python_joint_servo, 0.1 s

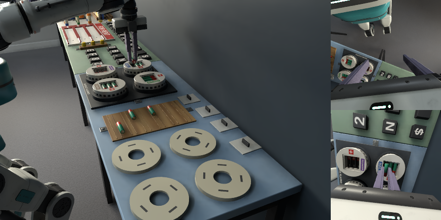R joints 99 23 -106 61 -77 83 -23, 595 -183 67, 0 0 -100, 86 -52 0, 13. L joints 125 30 -86 109 -53 100 -97, 327 89 285, 0 0 -100, 0 100 0, 128. Torso joints 302. Base. Camera -248 -979 483, 69 52 -51, 59 -81 -2
right.servo_j([1.723, 0.396, -1.852, 1.057, -1.339, 1.444, -0.398])
right.gripper.move(0.013)
left.servo_j([2.190, 0.524, -1.500, 1.897, -0.933, 1.739, -1.692])
left.gripper.move(0.128)
torso.move(0.302)
base.move(0.000, 0.000, 0.000)

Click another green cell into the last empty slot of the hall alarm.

right.servo_j([1.713, 0.397, -1.855, 1.054, -1.343, 1.434, -0.402])
right.gripper.move(0.000)
